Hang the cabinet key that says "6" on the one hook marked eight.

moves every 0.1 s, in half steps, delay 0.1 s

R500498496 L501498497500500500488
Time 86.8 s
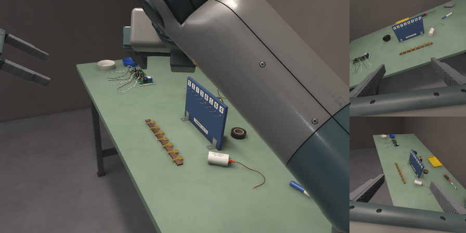C531 R508546374505557582600497496128e554557271 L413585454573558538534517408128e305607434

L512504500498500501500e489476502
L529514506498498504500e483444506
L547524511494496506500e482418513
L555528513495496508489e493408519
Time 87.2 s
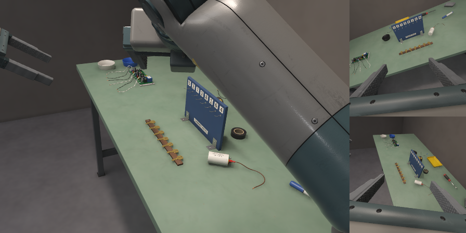C531 R508546374505557582600497496128e554557271 L415586454572559537534517408116e304603434

L556532508492496507500e522446529
L556536499492496507500e559500539
R499500498 L556538492492496507500e586538546
L560540487492496507488e598552546
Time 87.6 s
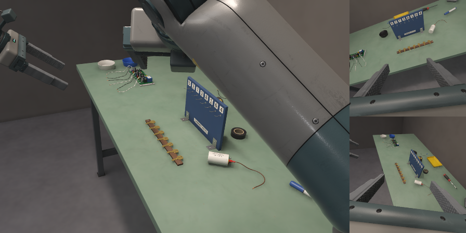C531 R508546374505557582600497496128e554557271 L424592456568564536536514408105e306593438

L572550480492496510500e621558546
L586564471491494512489
L600572472489494513500
L609574479488492514488
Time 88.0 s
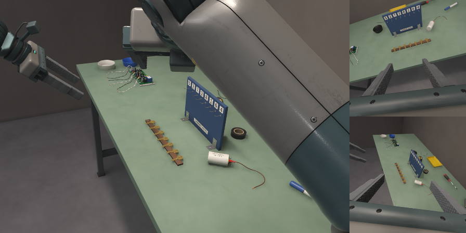C531 R508546374505557582600497496128e554557271 L436601453563569535538512408082e324602446

L612574484486492516500
L613574485486492516488
L614574487486492516500e640530506
L614576487486492516488e624514504
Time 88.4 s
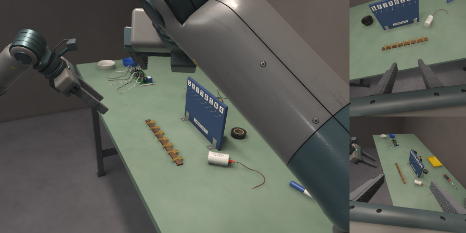C531 R508546374505557582600497496128e554557271 L454613451556577531541508409058e349611450

L612576488488492514500e620510497
L612574488488492514488
L610574489488492514500
L610574489486492516500
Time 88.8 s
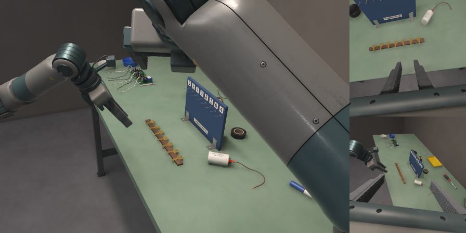C531 R508546374505557582600497496128e554557271 L473626449547584528544505410034e369614450

L610576489486492516500
L612576488486492516500
L613574490488492514500
L609572490487492513500
